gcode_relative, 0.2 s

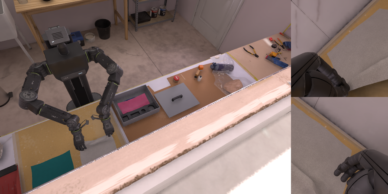R 672 -120 54, 2 4 -100, 98 -21 1, 41, tips 11 12 103, 20 66 107, 3 65 106, -10 65 102, -23 67 92. L 680 50 62, 0 -4 -100, -100 9 -1, 0, tips 13 -37 104, 18 -40 105, 6 -44 107, -11 -38 103, -23 -39 92. Base. Camera 1183 -21 1248, -46 33 -83, 49 87 7

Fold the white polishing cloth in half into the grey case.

T1 G91 G1 X-2.9 Y0.9 Z-2.6 A-0.4 B-0.4 C-2.3 S39.6
T1 M100 (thumb) 0.8 0.9 1.1
T1 M100 (index) -0.1 -1.0 -0.3
